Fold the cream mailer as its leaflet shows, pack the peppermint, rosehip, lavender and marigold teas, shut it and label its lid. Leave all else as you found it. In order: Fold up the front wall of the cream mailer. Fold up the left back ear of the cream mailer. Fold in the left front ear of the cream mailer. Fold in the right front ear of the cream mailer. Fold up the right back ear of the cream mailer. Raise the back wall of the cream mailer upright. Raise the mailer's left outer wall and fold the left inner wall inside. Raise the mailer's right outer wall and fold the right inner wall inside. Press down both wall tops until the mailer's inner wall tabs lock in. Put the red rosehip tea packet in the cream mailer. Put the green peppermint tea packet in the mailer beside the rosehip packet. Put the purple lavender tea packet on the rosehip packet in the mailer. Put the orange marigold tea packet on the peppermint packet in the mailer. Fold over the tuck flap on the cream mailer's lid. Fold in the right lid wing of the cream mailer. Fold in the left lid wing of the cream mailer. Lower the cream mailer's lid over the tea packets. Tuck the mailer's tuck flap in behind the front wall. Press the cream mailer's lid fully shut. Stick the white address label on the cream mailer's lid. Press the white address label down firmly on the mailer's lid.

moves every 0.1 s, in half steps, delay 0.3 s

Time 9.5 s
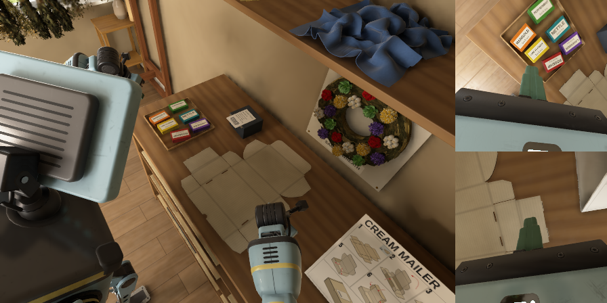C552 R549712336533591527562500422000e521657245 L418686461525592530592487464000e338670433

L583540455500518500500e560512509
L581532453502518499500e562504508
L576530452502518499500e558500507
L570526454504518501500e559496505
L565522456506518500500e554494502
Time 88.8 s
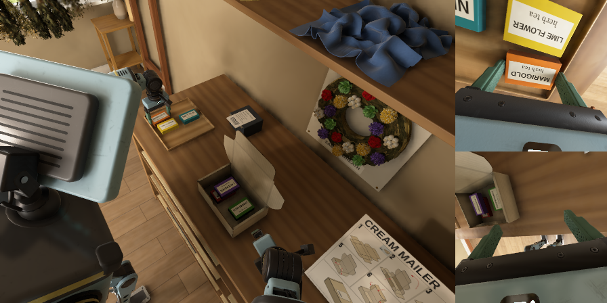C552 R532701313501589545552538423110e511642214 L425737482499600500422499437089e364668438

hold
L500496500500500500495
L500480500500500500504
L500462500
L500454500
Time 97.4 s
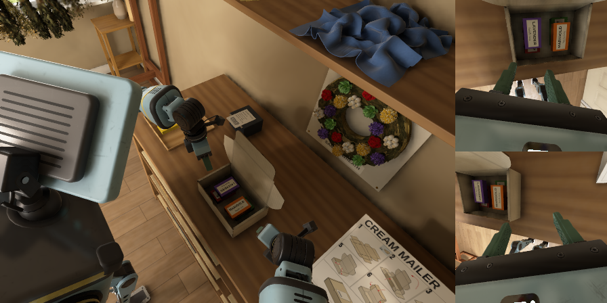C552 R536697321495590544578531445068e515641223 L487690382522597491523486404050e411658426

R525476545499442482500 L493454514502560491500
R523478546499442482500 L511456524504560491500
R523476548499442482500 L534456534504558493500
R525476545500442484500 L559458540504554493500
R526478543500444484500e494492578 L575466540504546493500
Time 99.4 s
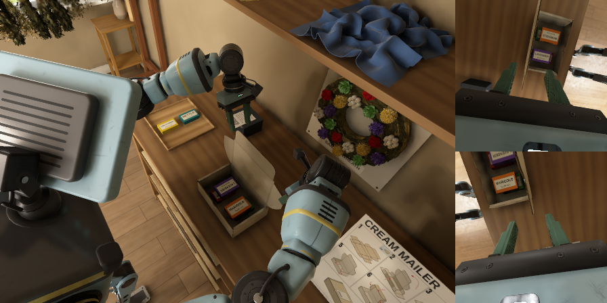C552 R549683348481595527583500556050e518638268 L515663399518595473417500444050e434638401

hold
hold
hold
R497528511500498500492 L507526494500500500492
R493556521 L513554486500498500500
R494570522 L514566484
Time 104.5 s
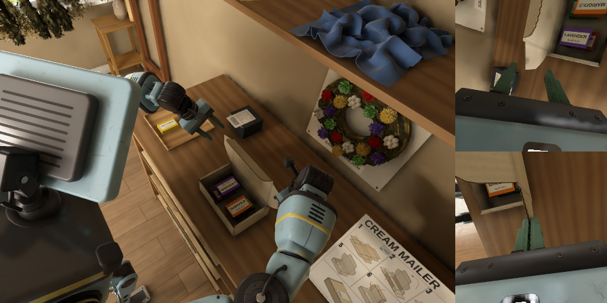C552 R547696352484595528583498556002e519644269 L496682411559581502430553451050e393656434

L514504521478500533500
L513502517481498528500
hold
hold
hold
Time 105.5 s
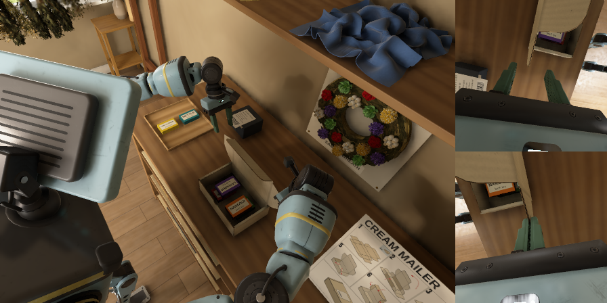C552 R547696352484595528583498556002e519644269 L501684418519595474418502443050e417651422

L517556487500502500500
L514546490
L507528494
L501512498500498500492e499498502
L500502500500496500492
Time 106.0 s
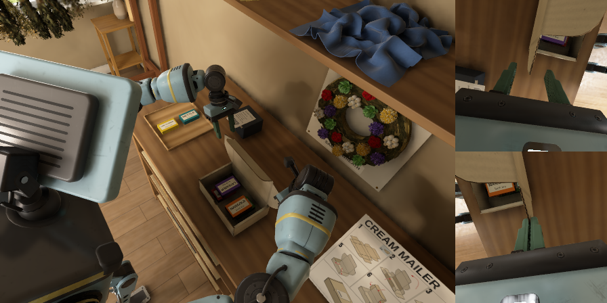C552 R547696352484595528583498556002e519644269 L504691416519595474417501444050e419655420

R498500499502504499500 L498502499500494500492
R493500498502524499500 L494502491500476500492
R484500494501546502500 L488502487500454500492
R478500494501558502500e502474460 L485500483499444498492
R476500496501560502500 L485500481499442498492
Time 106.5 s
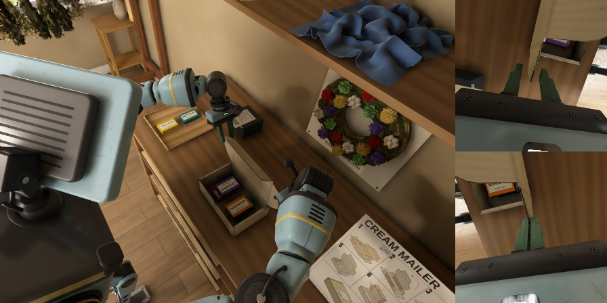C552 R547696352484595528583498555002e519644268 L505696415520595474418501442031e419656421

R477498498501560502500 L488500480500442500492
R477502498501558502500 L490504478500442500493
R476498502502558501500e494468491 L494500477499442498496e491500506
R474498505502558501500 L496500478498442499497e497492503
R473498509501560502500 L498500478499440498500
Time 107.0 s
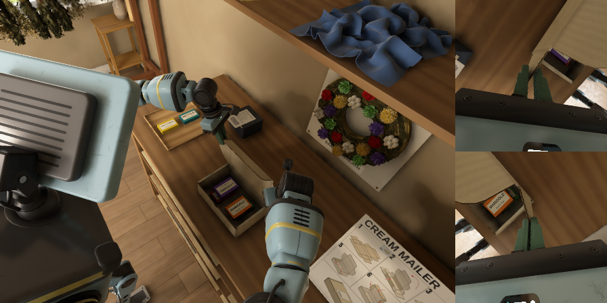C552 R541697351499594533600498509002e519639259 L501696411530594487455502411011e410657427

R476498511502560501500 L500498477499440498497
R476500513504558501500 L501500475499440498500
R475502513504558499500e484468533 L502502477501440496500
R475502515506558498500e481466538 L503504474500442494500
R475502515507556496500 L503504474502444491500
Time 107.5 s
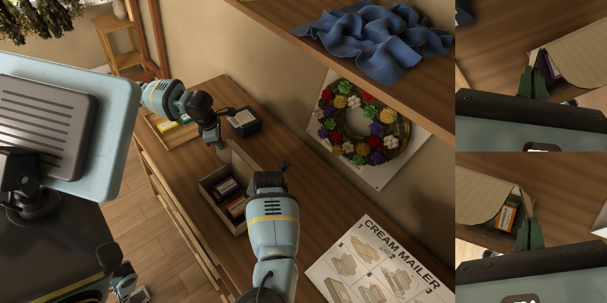C552 R535697352516594530590499456002e517631260 L500696405534594503507501400003e409655427

R474506511512548492500 L501506473505450486500
R472512505515538488500 L495512472507460481500
R471518500520528480500 L488518472514474474500e500508500
R467522494522516473500 L482524478519484470500e491512506
R466528490523506469500e507518504 L478530481522490467500e489520507
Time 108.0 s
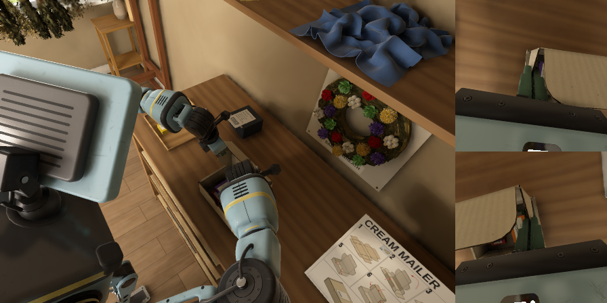C552 R529698355534591523556500417002e513623269 L501697399534591523556500417002e415655423

R470532487522500467500e514536507 L478534481522494467500
R472534489522498465500e513542517 L481538482520498468500
R475538490522496465500e516558521 L481542484522500467500
R477540492520496466500e520586520 L482544486521500470500e503528497
R479542493520498466500e521608517 L484546488521500470500e503548489
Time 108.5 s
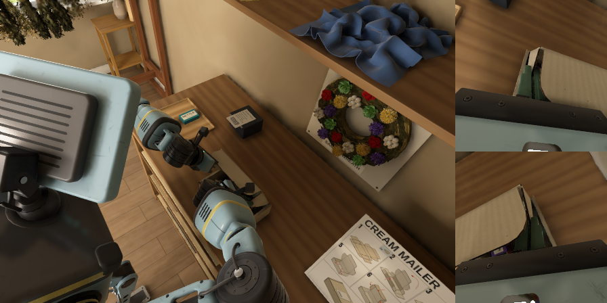C552 R522704352560573533542507410002e513625271 L495702393554572543567494426002e413659425

R484542494522498465500e515616517 L489548489521500470500e502560485
R484542496520498468500e506612513 L489548489519502470500e506558484
R487528497511498480500e502570508 L494532491510502485500
Re501524502
L501508496497500505500
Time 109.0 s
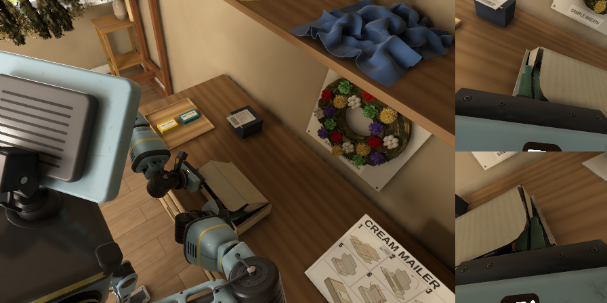C552 R518712349577545545545512412003e518648276 L491711390571543555565489425002e413671423

hold
L501508496499502504518
L497508497500502506500
L493504498502504506500
L486496495503506505500
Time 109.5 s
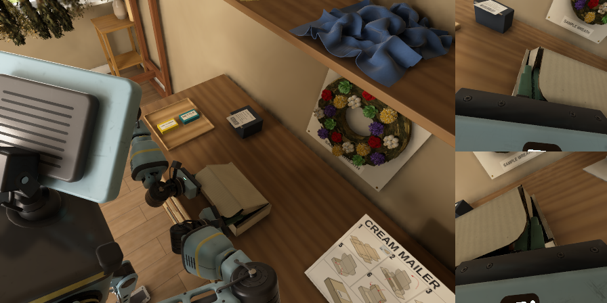C552 R516717348581531549547514413003e518657277 L490715389576529558563487424002e413675422

L479494491503506505500
L485496492e483524505
L495498495e469554502
Le465568499
Le464566495
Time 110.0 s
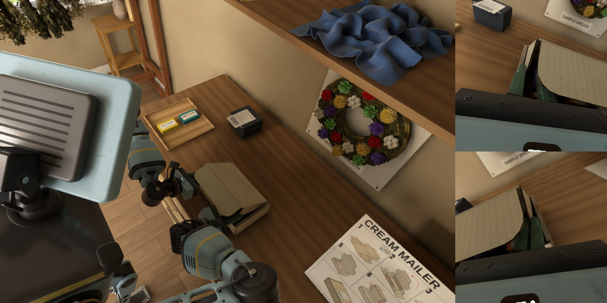C552 R516717349581532550548513413002e518657277 L487715387577531555560491421021e412674423

L499502498e464566489
Le465564485
R501500502499500498500 Le466566480
Le467564478
R500500500 Le467562472
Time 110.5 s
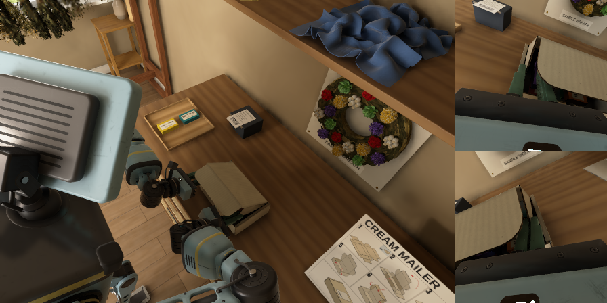C552 R516717349581532549548513413002e518657277 L486715387577532555560491421021e403690422

L501500498e466562468
R500500500 L501502498500502500500e467560463
Le471558460
L499500498500500500500e471558454
Le471554448
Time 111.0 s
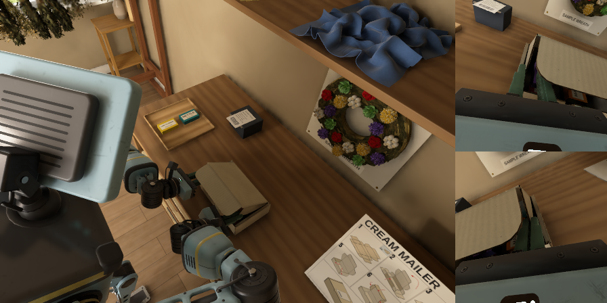C552 R516717349581532549548512413002e518657277 L486715387577531555560491421021e395707415

Le472552443
Le474550441
Le476548436
L501500498e477544430
Le480542425
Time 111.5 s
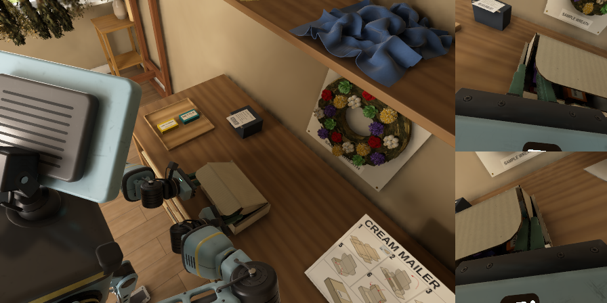C552 R516717349581532549548512413002e518657277 L486715387577532555560491421021e387722402

Le480536420
Le484532417
L499498498500502500492e486526417
L486496502501510504500e475516461
L469490506502524508500
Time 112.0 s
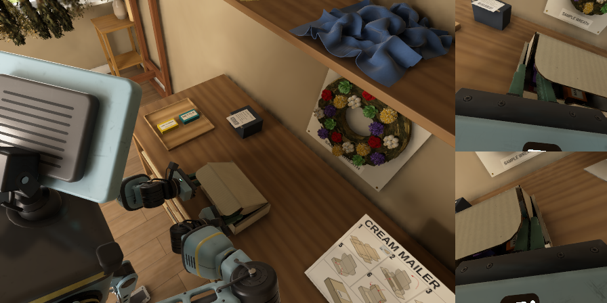C552 R516717349581532549548512413002e518657277 L486715387577532555560492421021e381734383

L463488518503538512495
L466486528502548514500
L478486533503552518497
L497484534502554522500
L511484532500552525500
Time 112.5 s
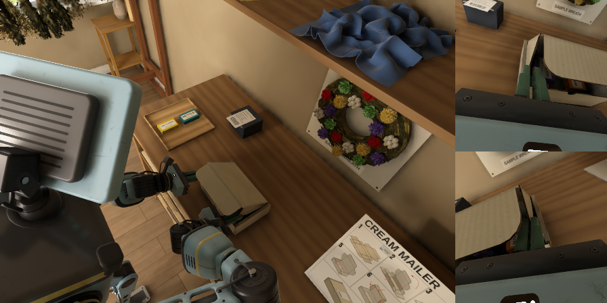C552 R516717349581532549548512413002e518657277 L481713389583535543547496412005e372735381

L525482532501550527500
L538478533502550531500
L548478533503552532500e576422560
L559486526505554532500
L573498516510554530500
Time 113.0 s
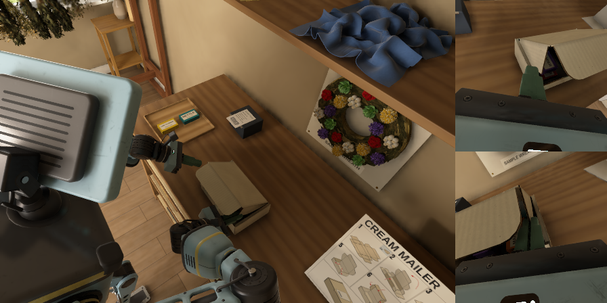C552 R516717349581532549548512413002e518657277 L480709396587550506506503400000e368716413

L584514504517550526500
L590526494523546523500
L591534492524542520500
L587536493523538517500
L575532492522532513500
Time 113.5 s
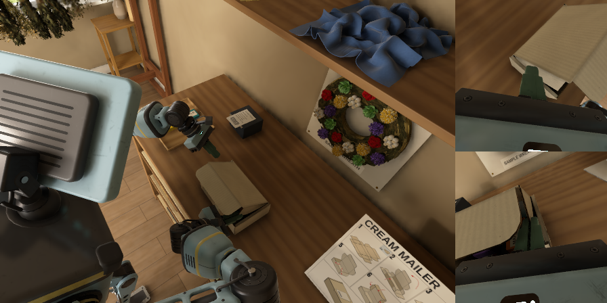C552 R516717349581532549548512413002e518657277 L499707403561574472454505411000e395698422

L562528493520526511500
L557526497517524510500
L539518498512518507500
L516508500
hold
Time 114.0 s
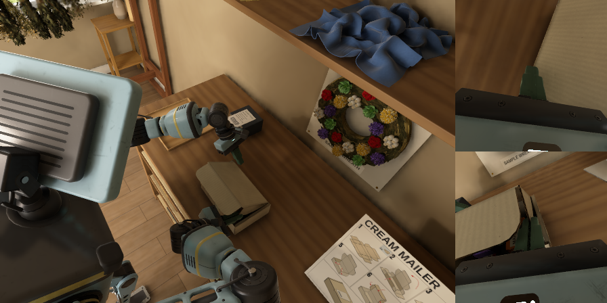C552 R516717349581532549548512413002e518657277 L520715401539587471426511433000e423683410

hold
hold
hold
L500502500
hold
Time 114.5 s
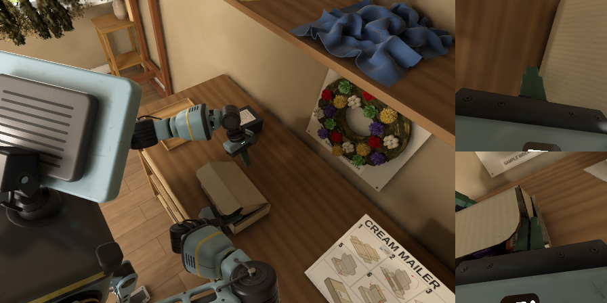C552 R516717349581532549548512413002e518657277 L525717401535590473421512440000e431678404

L500502500
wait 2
L517520485
L532538475
L535544470
R502500499502500499518 L527538476
R499498498499498498500 L514534482
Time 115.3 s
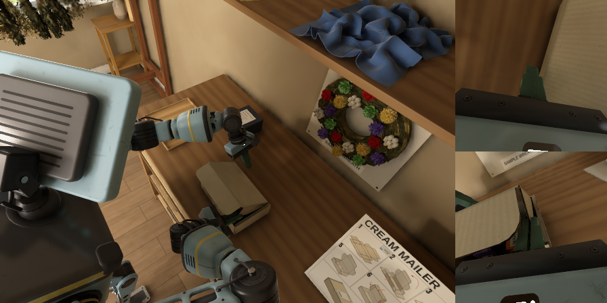C552 R516717349581532549548512413002e518657277 L528720399535590473421512440000e432678402

R497494497 L505530486
R491490490497496497500 L500520492
R487490483495492497492 L501512496
R486488473494482500500e511484458
R490484463490472501492e517486419
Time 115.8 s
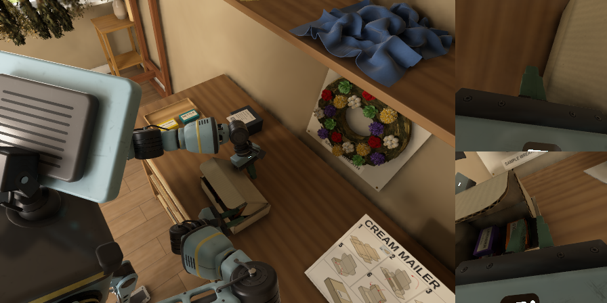C552 R516717348581531550549511413020e518657277 L532728394534590473421512440000e438677393

R501482456486460502495e519478371
R510478454483452505500e509456340
R511468458479452514497e489440331
R508454467477456521500e472444342
R499444482478466527500e464432392
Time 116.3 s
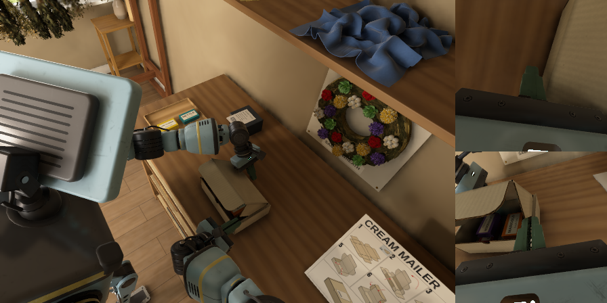C552 R514712339566537565569503428004e521652259 L532730393534590473421512440000e438678392

R491442496479478529500e467414455 Le495504505
R488444508478484527500e468398496
R477446521478492527500e472404526
R464444537482502526500e480422549
R449464555485510523500e501464574
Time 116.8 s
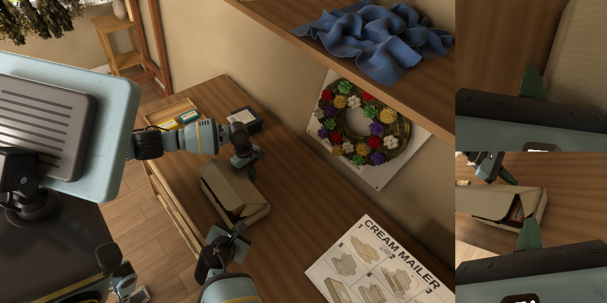C552 R514701333537559572587507450000e515635227 L532729393534590473421512440000e438677392

R438482571490514515500e517500595
R435498580494516510500e520516613
R436506584498516509500
R436510586500516508500
R438514585500514506500e482500623
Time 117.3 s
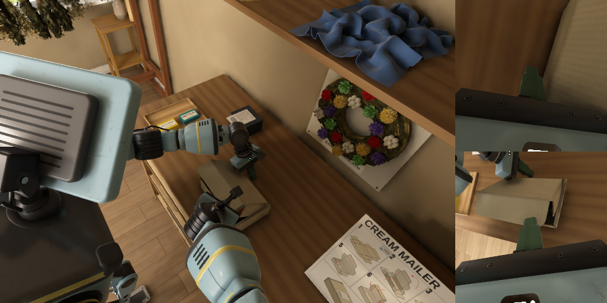C552 R501689347525575561582517446000e513620242 L532730393534590473421512440000e438678392

R457510557501510504500e483500581
R483504523
hold
L502500499
hold
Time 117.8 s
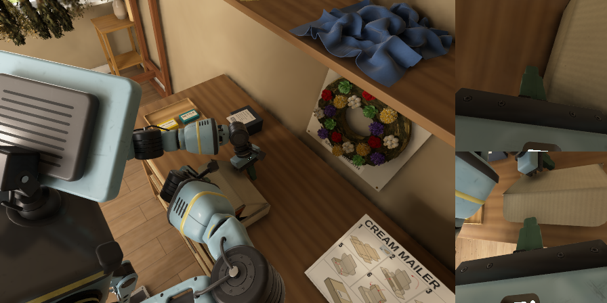C552 R487692365528577557574521436000e511621273 L532730393534590473421512440000e438678392

hold
R517512510 L500500500
R530522521500502500500
R533528522
R526528518 L500500500
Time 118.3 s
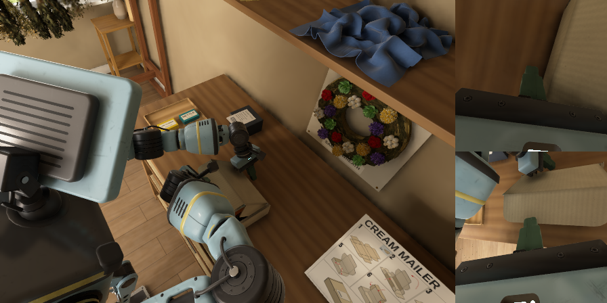C552 R487692366528577558574521436000e511621273 L532730393534590473421512440000e438678392

R518530512e502518514
R512530507499502498500
R508532506
R507534504
R507534504 L501502502
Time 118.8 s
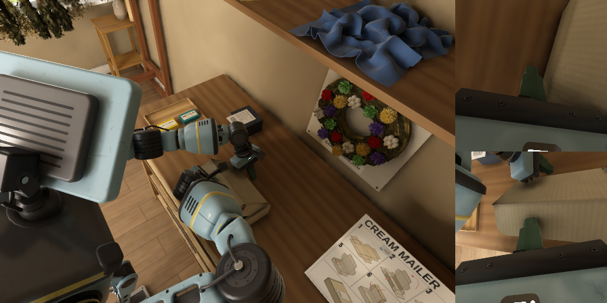C552 R494699370528577557573521436000e512627276 L532730393534590473421512440000e438678393

R508532506 L500504500
R505532505 L502508499
R505532505e502518508 L502512499
R502534501e502520506 L502516499
R500534500e502518508 L502520499
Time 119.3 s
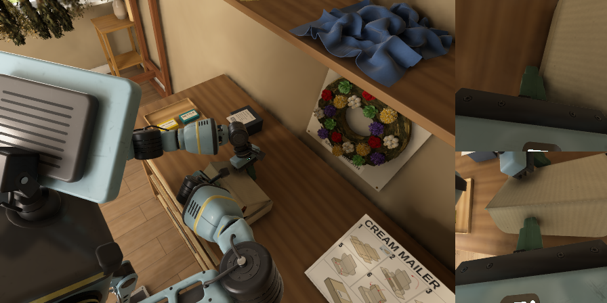C552 R495708371529577557573520435000e514633278 L532730393534590473421512440000e438678393

R499534498 L502522499
R498534499 L500524500
R498530499500500500500 L502526499
R498530499 L502528499
R500518500 L502528499
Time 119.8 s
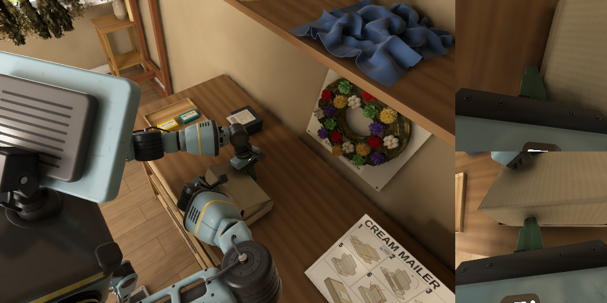C552 R495715371529577557573521435000e514637280 L533732393534590473421512440000e439677391

R500506500 L502528501
R492500494 L504530501
R482492488 L504530501
R475476484e497480497 L504528501
R471464483e495466495 L506524500
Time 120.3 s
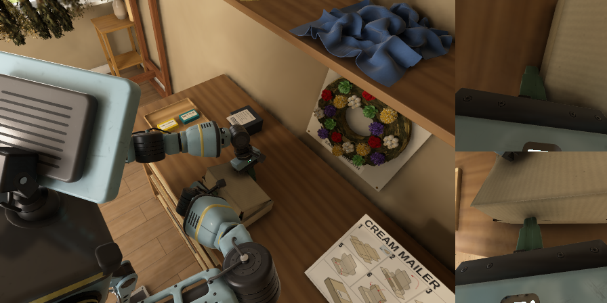C552 R493720370529577557573521435000e515642281 L533734394533591473421511440000e441675388

R463454479 L507516502
R465452478 L505514503
R477466485
L504512501
hold
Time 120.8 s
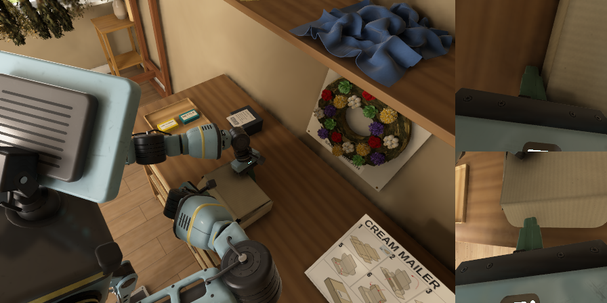C552 R485712365529577557573521435000e514637280 L533737393533591473421511440000e442675385

hold
hold
hold
L502498501
L500484500
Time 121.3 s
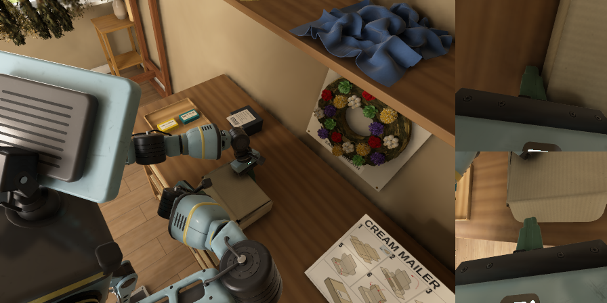C552 R483709363529577557573521435000e514634280 L533737394533590473421511440000e442675385

L500474500
L498470501
L498470499
L498472499
L498482501
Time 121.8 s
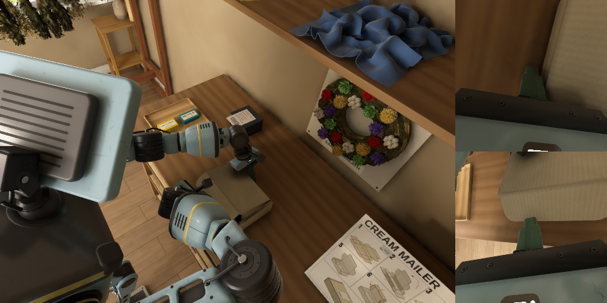C552 R483709363529577557573521435000e514634280 L532733393534590473421512440000e439678390

hold
L499500498
hold
R502500501
R520492511500498500500
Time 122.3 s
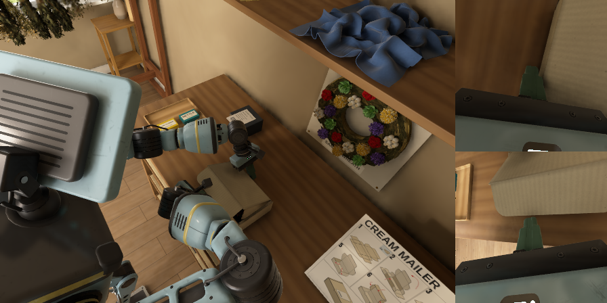C552 R483709363529577557573521435000e514634280 L532728394535590473421512440000e437678394

R537484521500494500500
R542486524500494500500e504490482
R537498521500496500500e500494494
R532506518e501500498
R528510517500498500500
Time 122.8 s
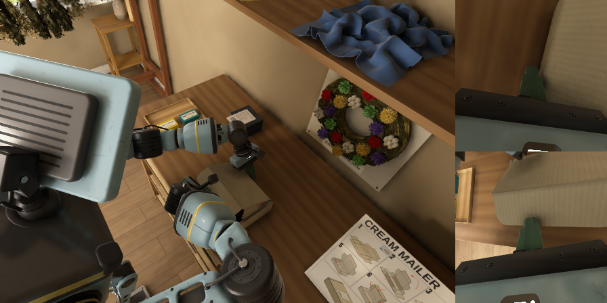C552 R488707366527577558575521437000e514633278 L532728393535590473421512440000e437679394

R525514516
R523512515
R525512516
R525514516
R520512511
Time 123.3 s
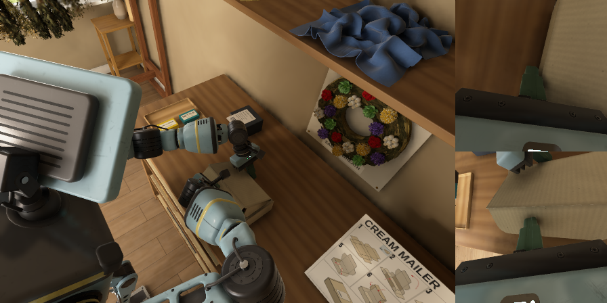C552 R496709371526577558576521438000e514633277 L532728394535590473421513440000e437679394

hold
R503502503
hold
R501502502 L499504498
R501508502 L500510500
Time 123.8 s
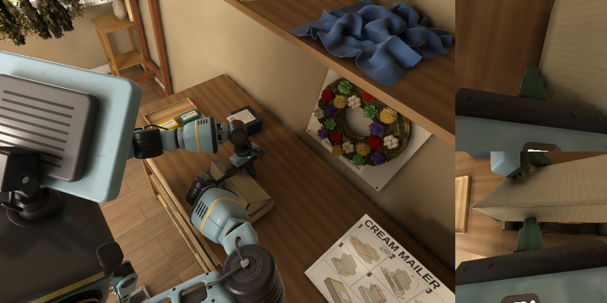C552 R499711373526577558576521438000e515635278 L532728394535590473421513440000e437678394

R498516501500498500500 L502518501
R498524499e501510504 L502526501
R498526499 L503532503
R496526499 L502528501
R495526497 L500526500
R495526497 L500526500
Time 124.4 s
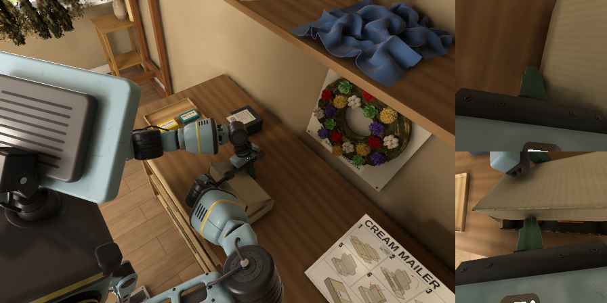C552 R498714373525577558576521439000e515637278 L532730394535590473421512440000e438678392

R495524497 L500530500
R490512492 L502530501
R482494486 L502528501
R476478482e498482494 L502524501
R472466481e498474492 L502524499
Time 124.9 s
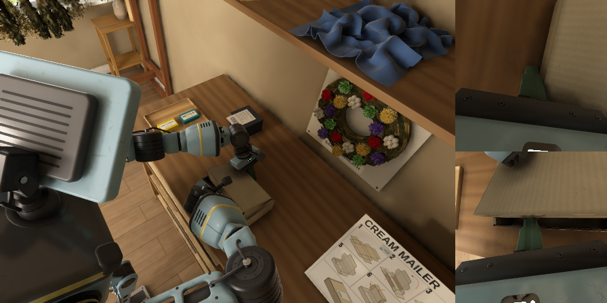C552 R496720372525578558577521439000e516642279 L533734394534590473421511440000e440676389

R465456476e495466489 L502522499e498514501
R464450475e495462489 L502516501
R477468483e496474493
R492492494
R501500502
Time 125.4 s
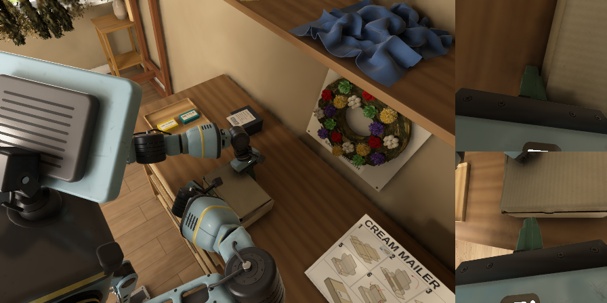C552 R489712366526577558577521439000e515637277 L533737394533590473421511440000e441676387

hold
hold
hold
R527500507482512503500 L506476507
R551500513463522508500 L506440513
R557498518457524510500 L500414523503500495500
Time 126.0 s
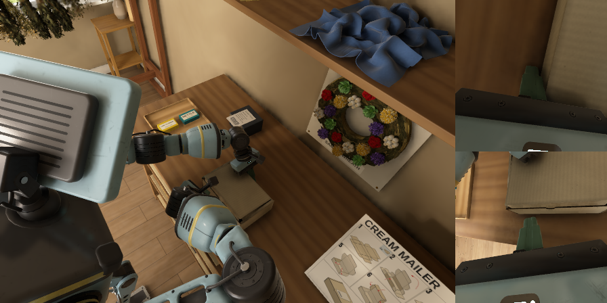C552 R487709365525577558577521439000e515634276 L533737394533590473421511440000e442676386

R550504516463522510500 L490418532505500497534
R541514514473518507500 L481430545511498493500
R535524513481512505500 L472446557517496487500
R526534512488506503500e493522527 L461468577526496483500e426528586
R518540512e497520519 L454480591535494478500
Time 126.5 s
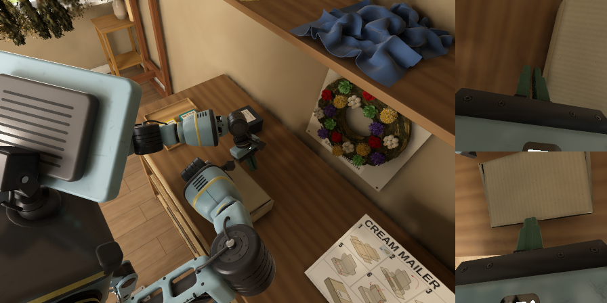C552 R499710368528592528563505423000e510629285 L532720400536590476421515440013e438674395

R510540506 L448488599541494474500
R505538503 L441490605544494471500
R502532501 L441490609546494471500
R500530500 L441490611548492470500
R505500495 L441488609548492470500
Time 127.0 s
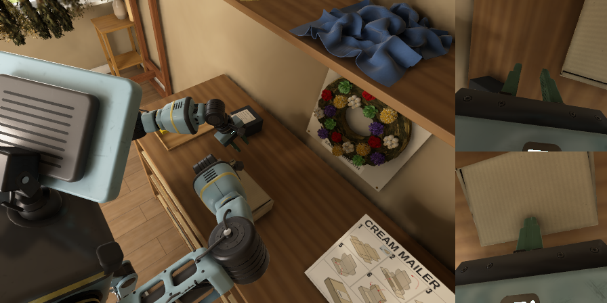C552 R504718371527594520560500420000e508635291 L521713420551586502429543444034e418681416

R513460488500496500538 L440486607546494471500
R530438480498488501500 L455488579535496478500
R546444471495478503500e519476449 L478494535516498490500
R564462462491468506500e524490442
R581474455488458508500e526504437
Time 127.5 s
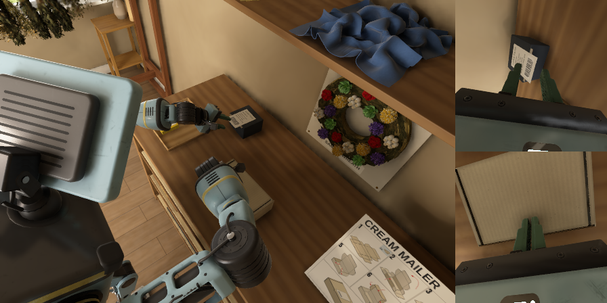C552 R506717369526594521562500421011e510636290 L503709452571557541452582470034e390688429

R588486451486452508500e526520441
R592484450488448508500e521522449
R594482448488448508500
R592482448486448508500
R566490461489460505500
